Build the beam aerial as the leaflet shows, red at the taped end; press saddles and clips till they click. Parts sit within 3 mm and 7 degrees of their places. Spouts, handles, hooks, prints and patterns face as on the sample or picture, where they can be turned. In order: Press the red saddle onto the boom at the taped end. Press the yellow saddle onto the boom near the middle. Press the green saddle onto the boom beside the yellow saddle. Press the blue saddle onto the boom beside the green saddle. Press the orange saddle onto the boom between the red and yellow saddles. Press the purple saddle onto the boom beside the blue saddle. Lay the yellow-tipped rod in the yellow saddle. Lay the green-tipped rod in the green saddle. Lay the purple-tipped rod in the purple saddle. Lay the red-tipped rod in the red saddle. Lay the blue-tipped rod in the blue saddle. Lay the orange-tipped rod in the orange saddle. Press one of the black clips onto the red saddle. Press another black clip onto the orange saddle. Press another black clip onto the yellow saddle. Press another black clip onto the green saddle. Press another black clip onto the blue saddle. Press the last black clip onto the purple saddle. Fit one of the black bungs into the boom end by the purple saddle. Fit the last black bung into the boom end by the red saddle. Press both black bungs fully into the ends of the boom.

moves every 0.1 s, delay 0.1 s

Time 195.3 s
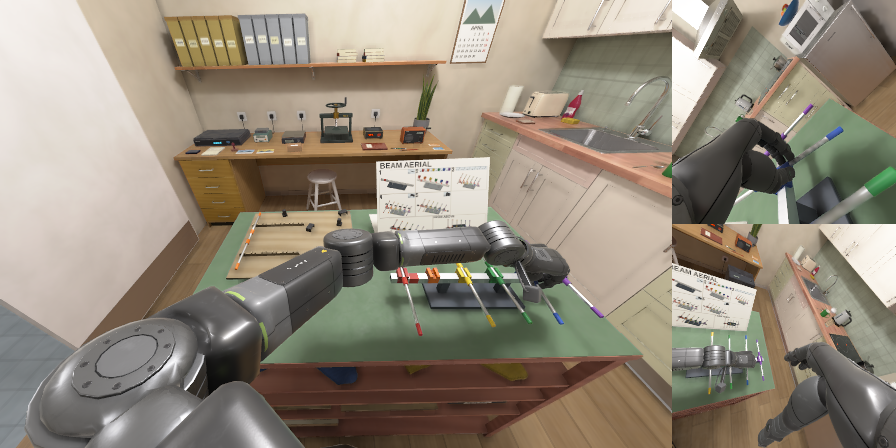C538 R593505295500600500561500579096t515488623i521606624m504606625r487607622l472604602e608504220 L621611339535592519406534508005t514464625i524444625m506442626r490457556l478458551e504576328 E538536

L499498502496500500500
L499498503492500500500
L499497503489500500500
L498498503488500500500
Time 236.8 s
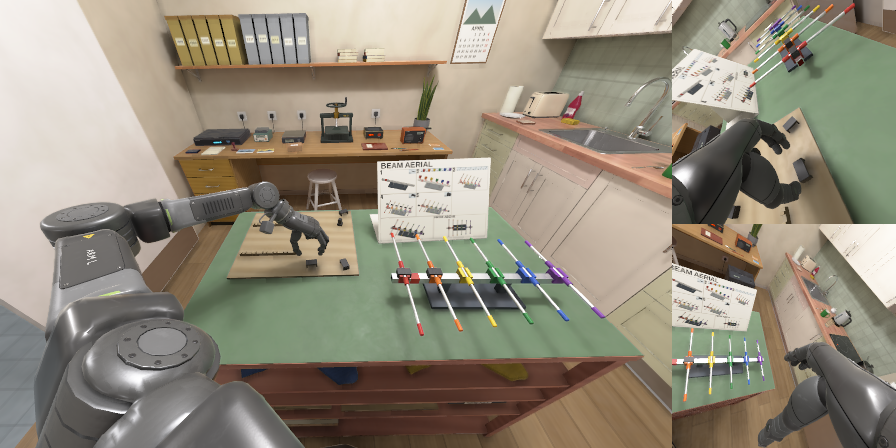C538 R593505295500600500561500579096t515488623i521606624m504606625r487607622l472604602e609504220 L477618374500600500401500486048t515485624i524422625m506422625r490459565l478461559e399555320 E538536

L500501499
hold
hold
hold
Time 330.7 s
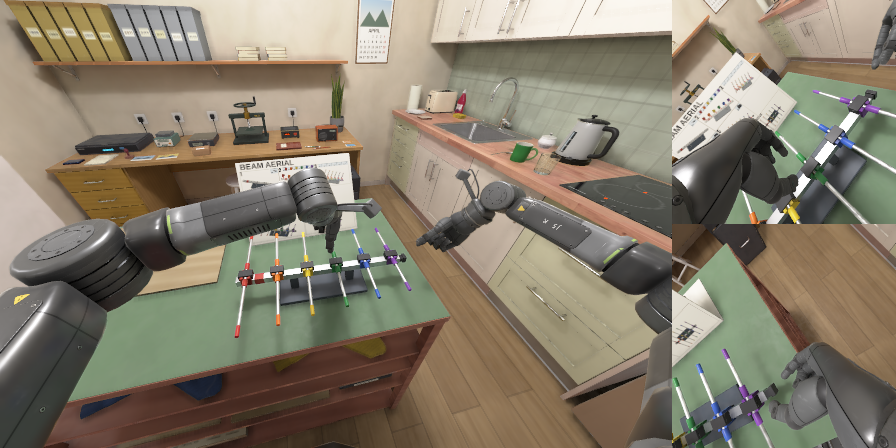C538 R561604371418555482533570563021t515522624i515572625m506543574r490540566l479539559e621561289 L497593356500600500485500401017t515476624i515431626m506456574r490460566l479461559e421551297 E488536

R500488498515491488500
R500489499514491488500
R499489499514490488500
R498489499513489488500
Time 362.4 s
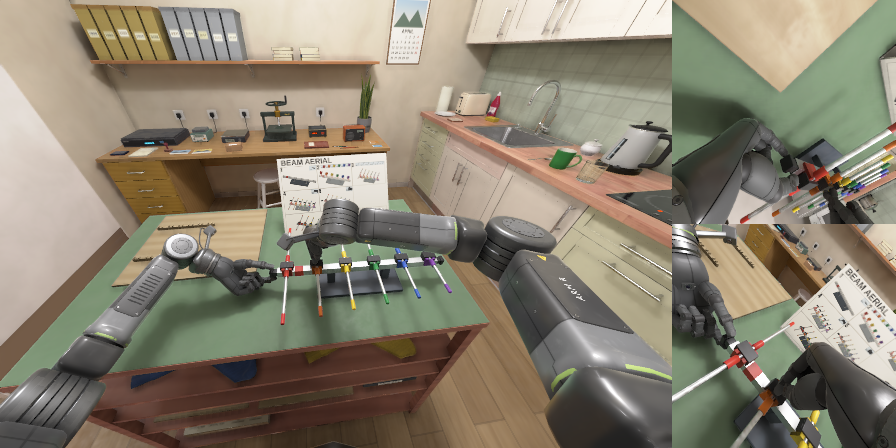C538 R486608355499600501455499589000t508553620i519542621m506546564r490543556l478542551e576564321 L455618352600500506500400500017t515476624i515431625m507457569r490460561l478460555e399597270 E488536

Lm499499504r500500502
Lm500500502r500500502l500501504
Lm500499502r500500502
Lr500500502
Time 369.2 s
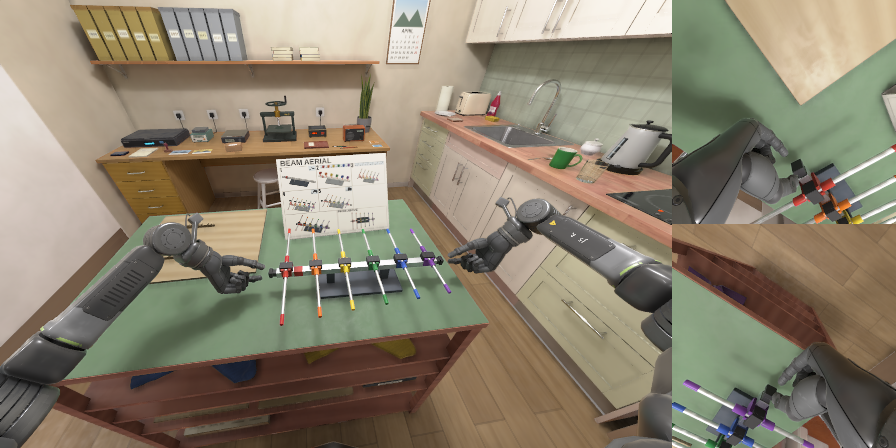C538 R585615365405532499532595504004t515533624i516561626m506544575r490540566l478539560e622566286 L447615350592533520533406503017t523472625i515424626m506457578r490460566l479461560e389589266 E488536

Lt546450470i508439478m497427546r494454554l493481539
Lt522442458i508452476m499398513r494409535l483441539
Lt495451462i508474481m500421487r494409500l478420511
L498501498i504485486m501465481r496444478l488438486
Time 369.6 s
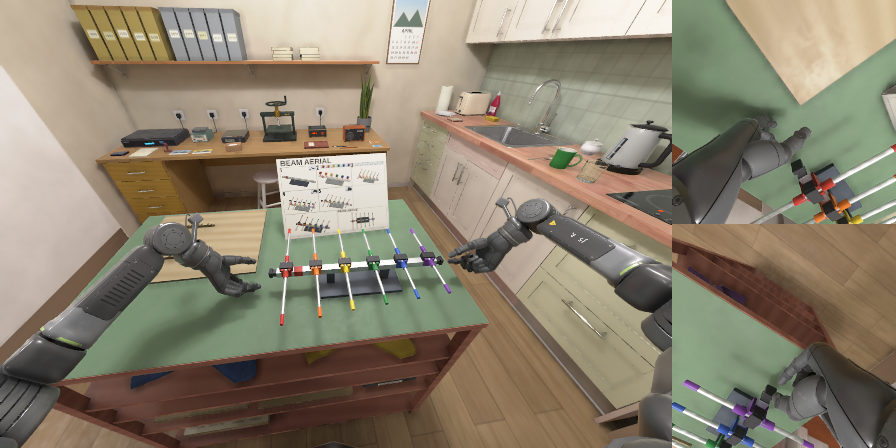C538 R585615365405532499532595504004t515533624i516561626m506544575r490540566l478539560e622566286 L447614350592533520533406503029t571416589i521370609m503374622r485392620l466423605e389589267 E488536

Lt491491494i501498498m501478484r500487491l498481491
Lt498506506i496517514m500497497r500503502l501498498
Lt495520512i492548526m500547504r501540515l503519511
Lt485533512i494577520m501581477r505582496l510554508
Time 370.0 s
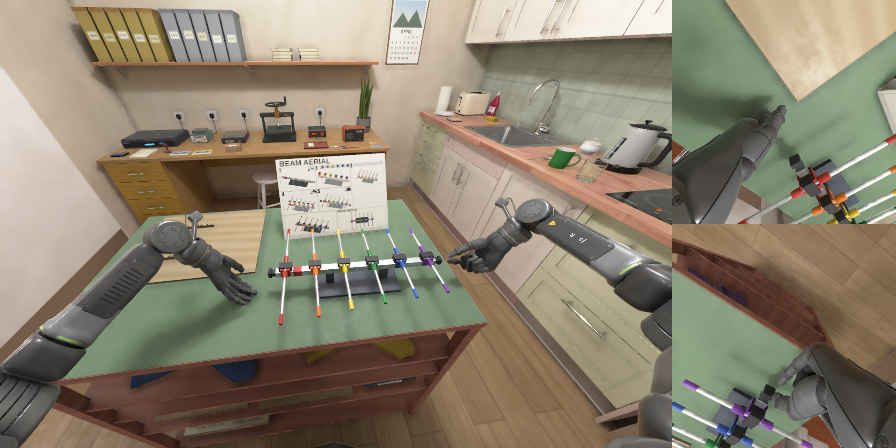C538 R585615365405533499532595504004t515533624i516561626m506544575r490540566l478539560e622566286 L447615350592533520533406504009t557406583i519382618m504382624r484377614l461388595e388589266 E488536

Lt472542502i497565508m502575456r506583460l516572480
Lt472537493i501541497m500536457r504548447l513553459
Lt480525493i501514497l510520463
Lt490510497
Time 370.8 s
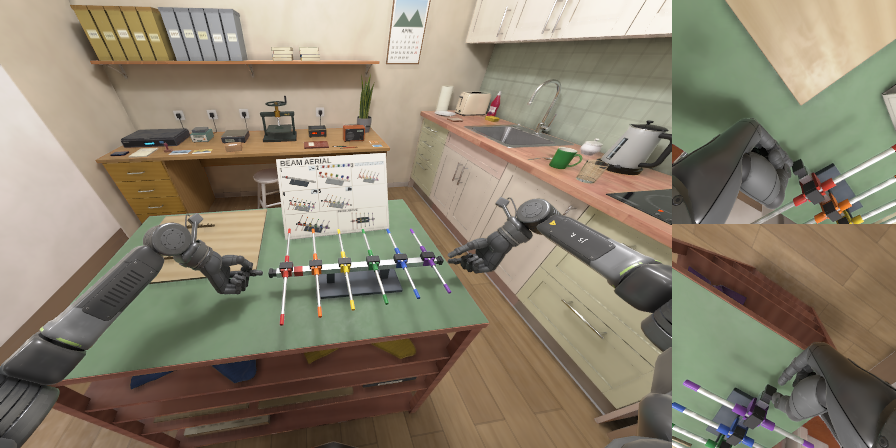C538 R585615365405533499532595504004t523536624i515566626m506544578r490540567l478539560e622566286 L447615350592533520533406503000t521456581i517453624m506456574r490460566l478461560e389589266 E488536

Rt545544470i508570479m496573546r494546554l493520539
Rt522551459i510556475m497602513r494591535l483560539
Rt499543463i509529480m501578487r494591500l478580510
Rt489526478i504516486r496556478l487557490
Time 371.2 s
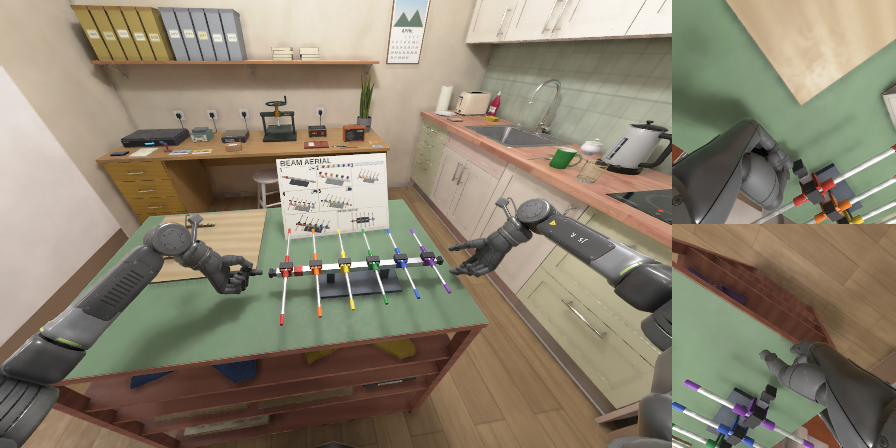C538 R585614366405532499532595504022t567592582i522632609m502627622r484623615l462595603e623566286 L447615350592533520533406503000t521456581i517453624m506456574r490460566l478461560e389589266 E488536

Rt492509493i501508493r500511493l498521488
Rt497495505i496485511m501503498r500499500l502506494
Rt495480513i492453523m501454504r501462513l503486508
Rt485466512i494425520m502419476r505419495l510445510
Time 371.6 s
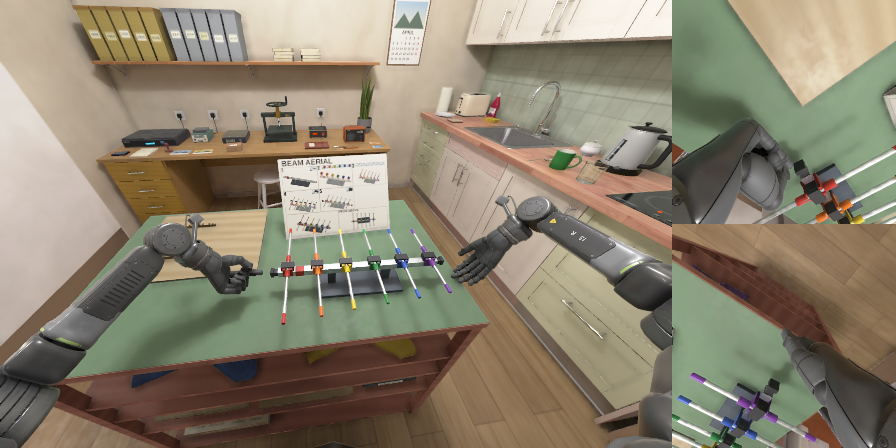C538 R586615365406533499533594503008t556594583i519617618m503618624r484623614l461615592e623566286 L447615350592533520533406503000t521456581i517453624m506456574r490460566l478461560e389589266 E488536

Rt472457502i499429506m503425456r506417462l516424483
Rt472463494i501458497m500464457r504451448l514444459
Rt480476493i500488498m501492476l510479465
Ri500496499
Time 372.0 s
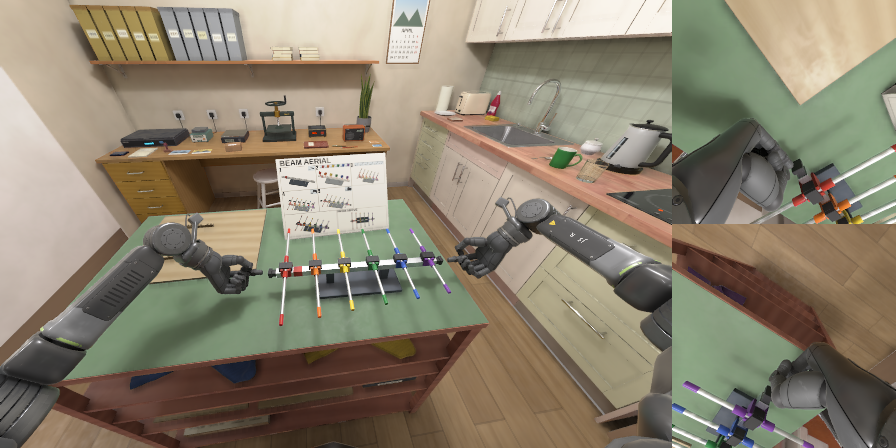C538 R585615365405533499532595504000t528548585i517549625m506544579r490540570l477539565e622566286 L447615350592533520533406503000t521456581i517453624m506456574r490460566l478461560e389589266 E488536

Rm501500495r500500496l500500495
R498500500t498499498 L501501500
R495501499t499499499m500500499e500497501 L504503501
R493502499 L506505501500500499500
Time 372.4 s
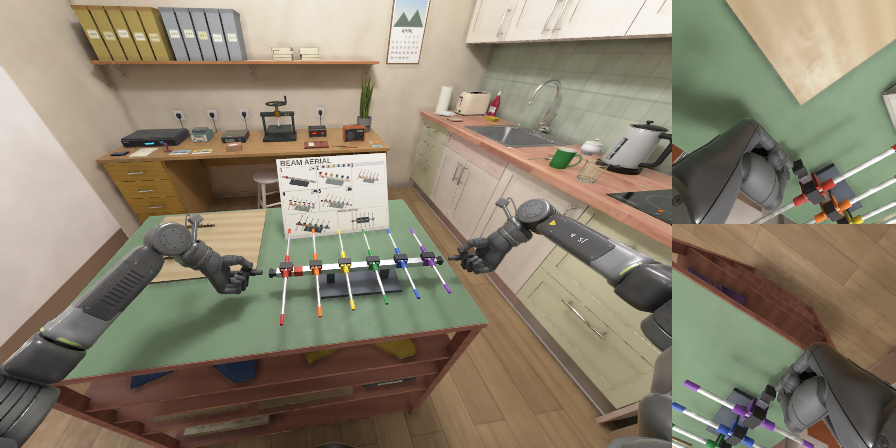C538 R585616365405532499532595504000t522545581i517548625m506544574r490540566l477539560e622566286 L448616350592533520533406503000t521456581i517453624m506456574r490460566l478461560e389590266 E488536

R493501499 L506505501
R494500499 L504503500
L502501500
R499499499
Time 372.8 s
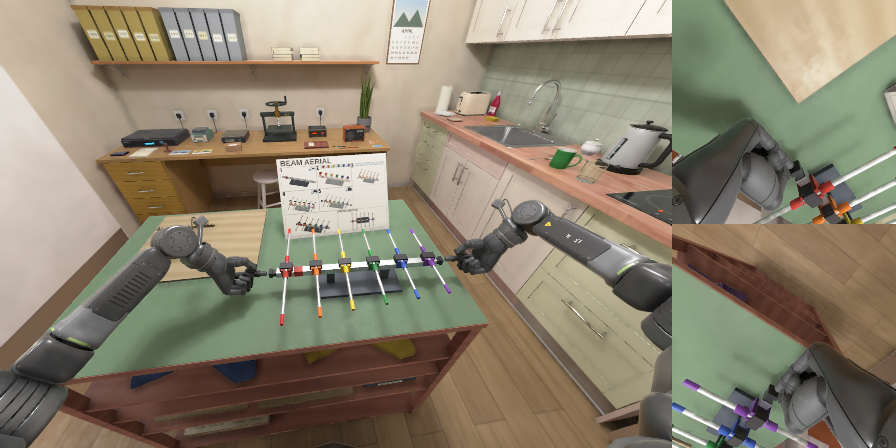C538 R583617365405532499532595504000t521544580i517548625m506544575r490540566l477539560e622566286 L450618351592533520532405504000t521456581i517453624m506456574r490460566l478461560e390591267 E488536

hold
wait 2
R497499499 L500499499
R494500498 L503499499499500500500
R490500497501500499500 L507499500
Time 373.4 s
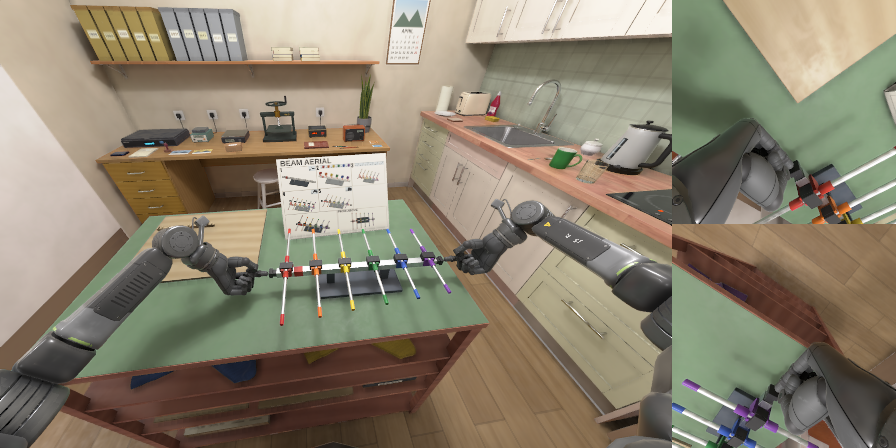C538 R582617365405532499532595504000t521544580i517548625m506544575r490540566l477539560e622566286 L450618351592533520533406504000t521456581i517453624m506456574r490460566l478461560e391591267 E488536

R489500497 L509498500
R488499497 L511498500
R484498498 L515497500
R481497498 L518496501
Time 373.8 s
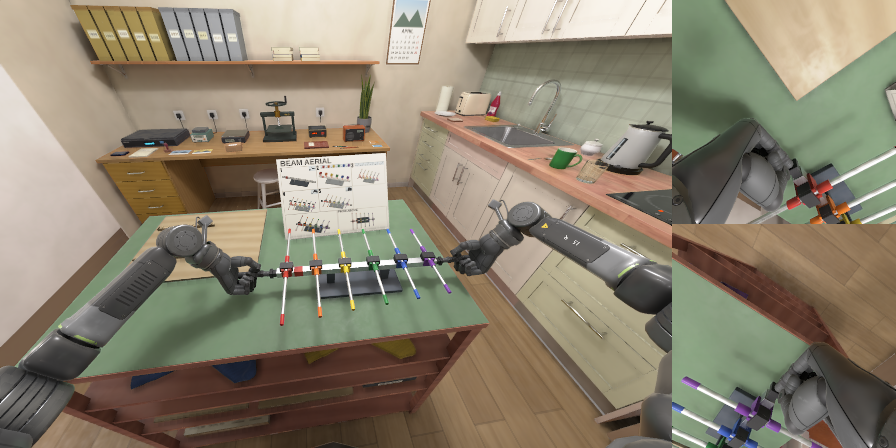C538 R580617365406534500534594504000t521544580i517550625m506544575r490540566l477539560e623565285 L452618351592534520534406505000t521456581i517451625m506456574r490460566l478461560e392591268 E488536

R479496498i500497499 L520496501501501499500i500501500
R480497498 L519496501
R482497498i500496499 L516496500i500502499
R480497497 L518497499
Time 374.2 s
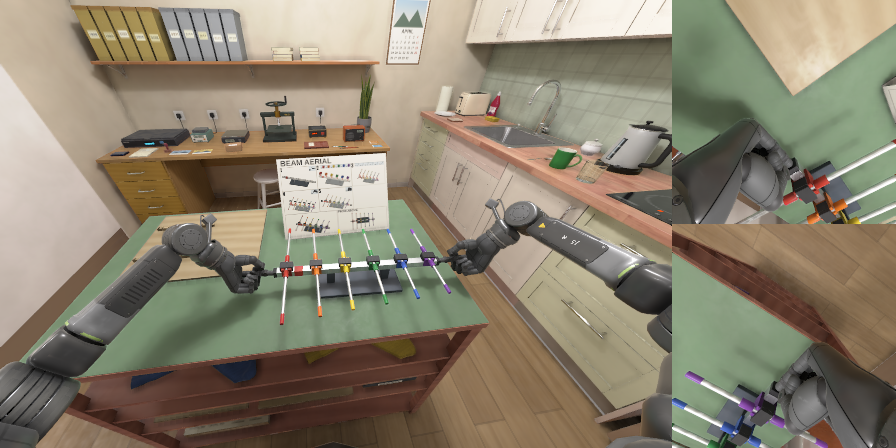C538 R578617365406535501535594504000t521544580i517550625m506544575r490540566l477539560e623565285 L454617352591535521535406505000t521456581i517449625m506456574r490460566l478461560e393590270 E488536

R478498497 L521498499
R476498497 L522498499i500503499
hold
Ri501495498 L522499499i501504499
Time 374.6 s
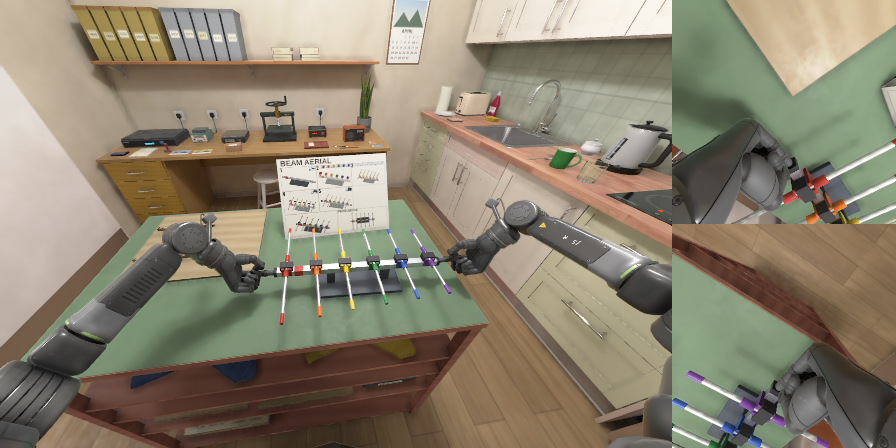C538 R578616365407536501536593504000t521544580i517551625m506544575r490540566l477539560e623565284 L454616352591536521536407505000t521456581i516448626m506456574r490460566l478461560e393590270 E488536

R475499498i501494498 Li501505499
Ri501493498 L522500499i501506498
R476498498 Li501508497
Ri501493498 Li501509497
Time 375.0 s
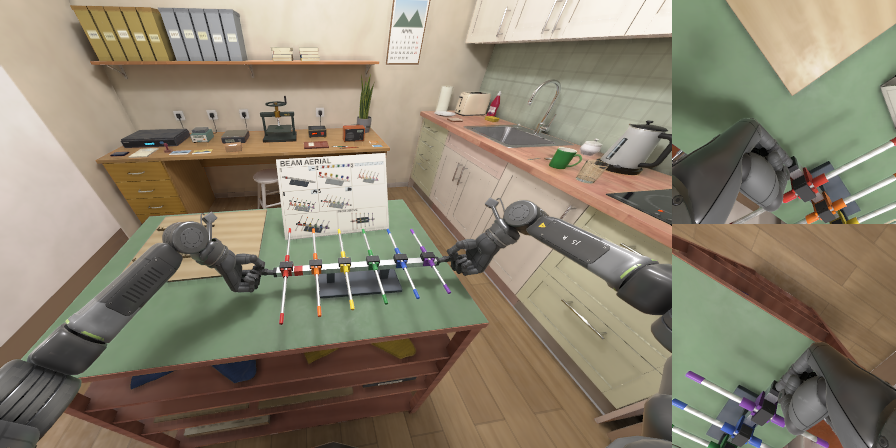C538 R578616365407536501536593504000t521544580i517551625m506544575r490540566l477539560e623565284 L454617352591536521536407506000t521456581i517450625m506456574r490460566l478461560e393590270 E488536

Ri501492497
Ri501491497
Ri502489496
R477500498i502489496
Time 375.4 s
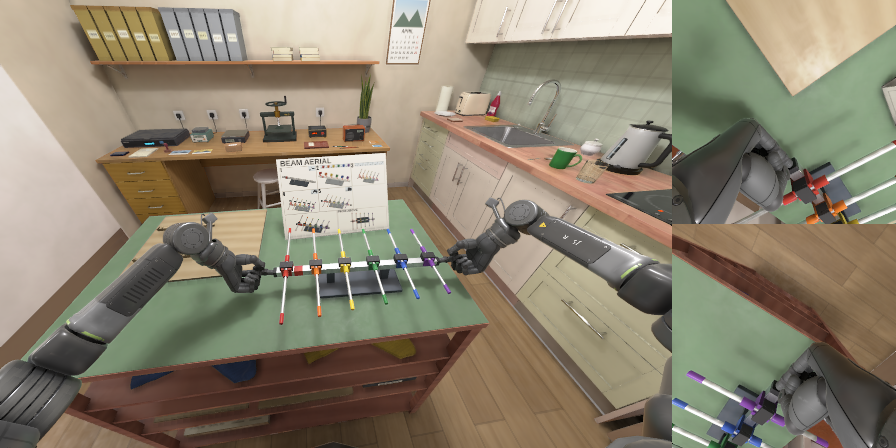C538 R578616365407536501536593504000t521544580i517552626m506544575r490540566l477539560e623565284 L454617352591536521536407506000t521456581i517451625m506456574r490460566l478461560e393590270 E488536

Ri502488496 Li501508497
R477499498499498504500
Ri502487495
Ri502487495
L521496499
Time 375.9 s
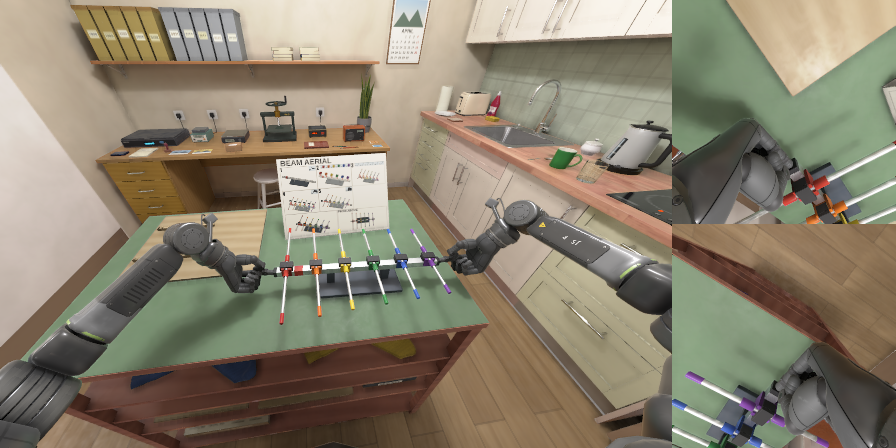C538 R578616365407536501536593503000t521544580i517551625m506544575r490540566l477539560e623565284 L454617352591536521536407506000t521456581i517452625m506456574r490460566l478461560e393590270 E488536

R479498498i503486494 L519496499
R482498498i503485494 L516496498
R487498499 L510496498
R493498500i499486494 L504497498i501507497
R501498501 L497497498
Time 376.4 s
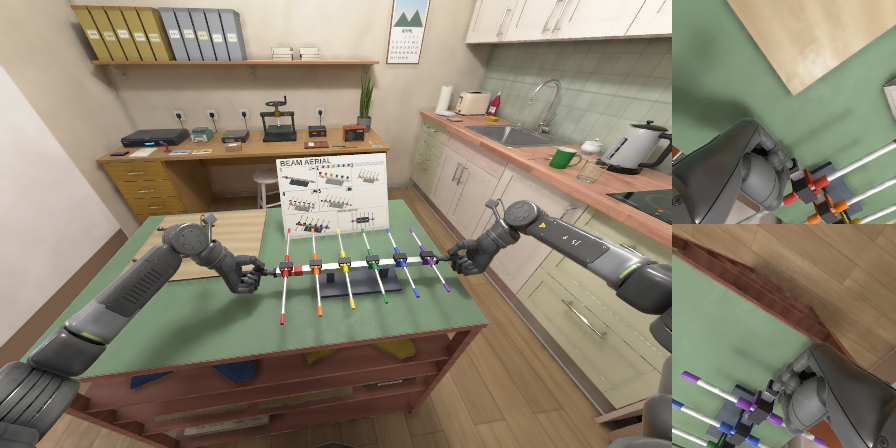C538 R578617365406535500535594503000t521544580i521546624m506544575r490540566l477539560e623565285 L454617351592535520534406505000t521456581i517452624m506456574r490460566l478461560e392591269 E488536

R509497501 L489496498
R513492500i501495498 L485491496
R511484498i499504502 L487485495i499496501
R508472493i499506502 L489472491i499495502
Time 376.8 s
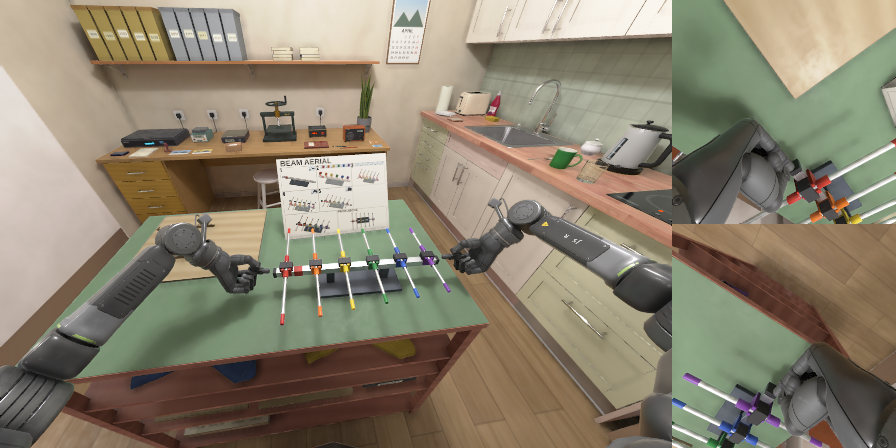C538 R582614365406533499533594504000t521543580i518543623m506544575r490540566l477539560e623565285 L450614350592533520533406504000t521457581i518456623m506456574r490460566l478461560e390590268 E488536

R507462488i499505502 L488462486i499495502
R506455483i500502501 L487455479i500498501
R504454479 L488454475i500499500
R502461479i499502500 L490460477
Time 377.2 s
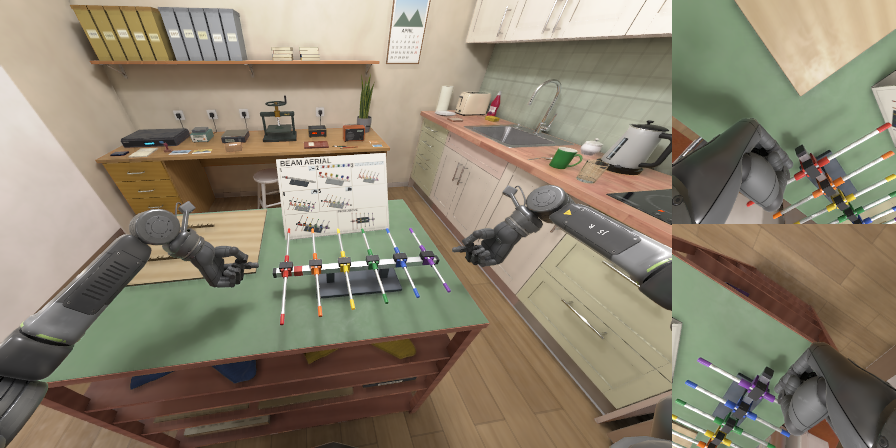C538 R584598360406533500533594504000t521544580i518546624m506544575r490540566l477539560e627559279 L446598343592533520533406504000t521456581i518453624m506456574r490460566l478461560e384584264 E488536

R501469483 L493468481
R500480489 L496480487i500501500
R500486493i500502501 L497486492
R499492496i500502501 L497492496i500501500
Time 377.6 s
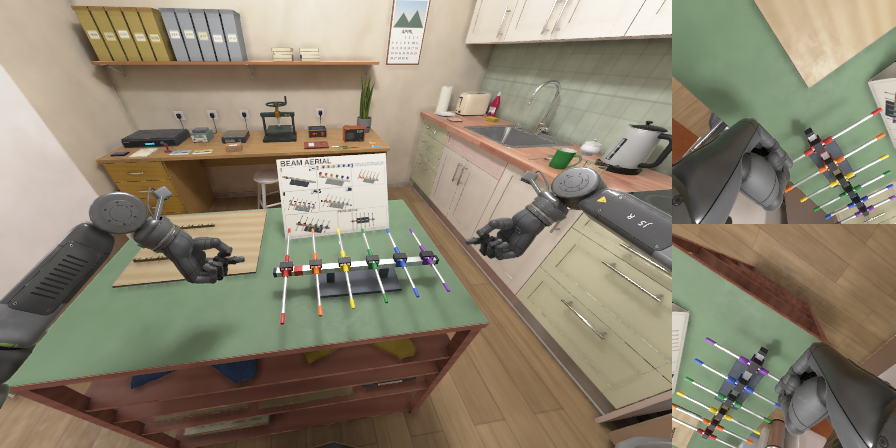C538 R585589355406533499533594504000t521544580i517546624m506544575r490540566l477539560e629556275 L444589338592533520533406504000t521456581i517453624m506456574r490460566l478461560e381581263 E488536

R499495498 Li500499500
L499498498
hold
Li500498501
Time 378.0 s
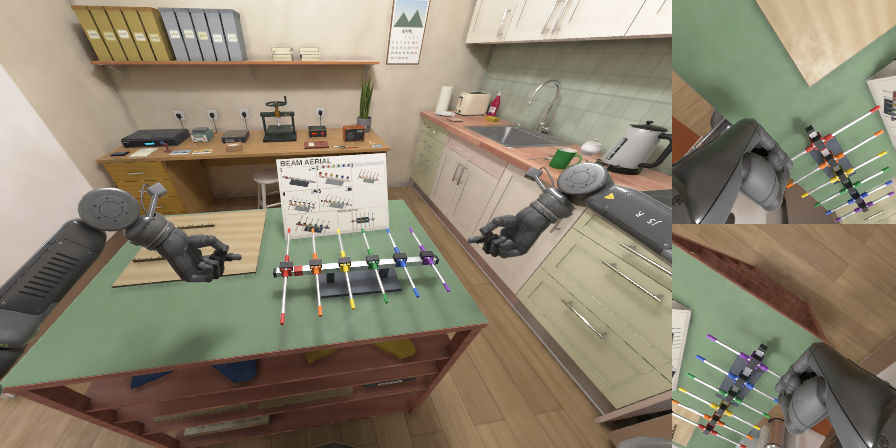C538 R585588354406533499533594504000t521544580i518548625m506544575r490540566l477539560e629556275 L444588337592533520533406504000t521456581i518454624m506456574r490460566l478461560e381580262 E488536

Li500498501
hold
hold
hold
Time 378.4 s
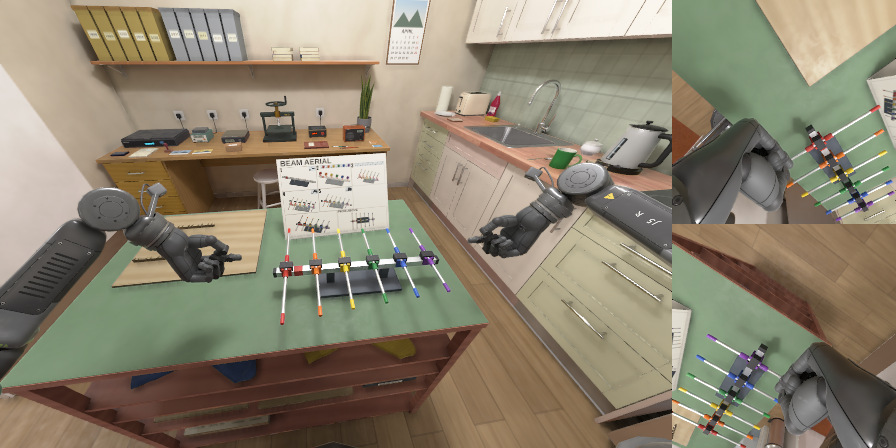C538 R585588354406533499533594504000t521544580i518548625m506544575r490540566l477539560e629556275 L444588337592533520533406504000t521456581i518452625m506456574r490460566l478461560e381580262 E488536

hold
hold
hold
hold
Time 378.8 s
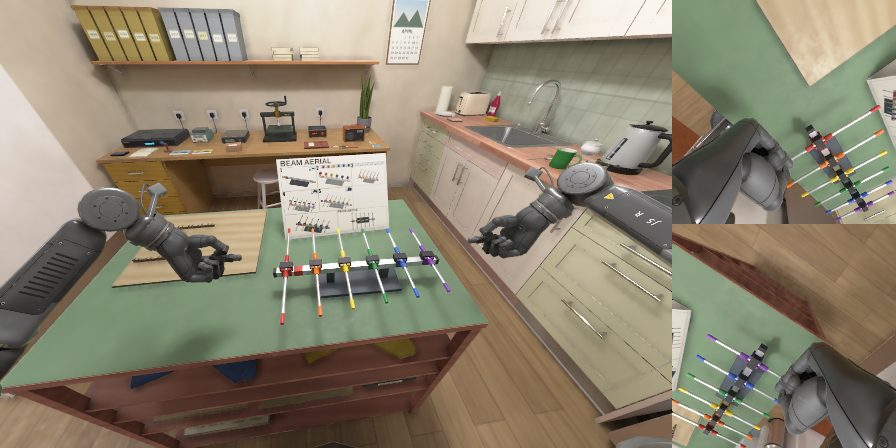C538 R585588354406533499533594504000t521544580i518548625m506544575r490540566l477539560e629556275 L444588337592533520533406504000t521456581i518452625m506456574r490460566l478461560e381580262 E488536

hold
hold
hold
hold
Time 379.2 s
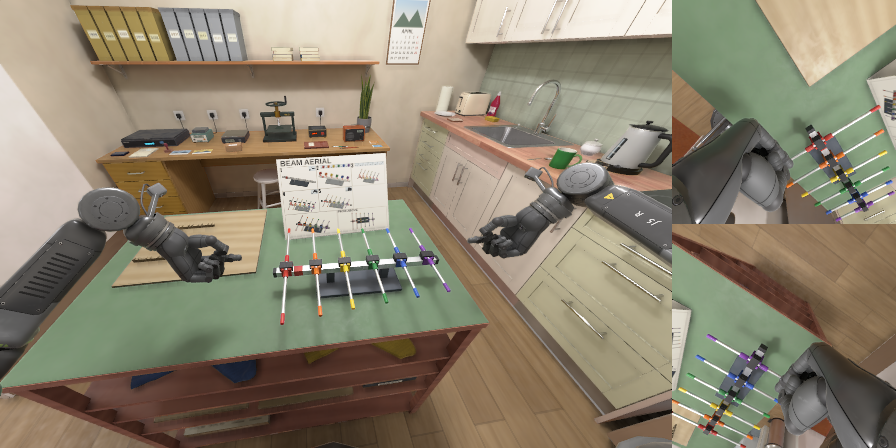C538 R585588354406533499533594504000t521544580i518548625m506544575r490540566l477539560e629556275 L444588337592533520533406504000t521456581i518452625m506456574r490460566l478461560e381580262 E488536

done
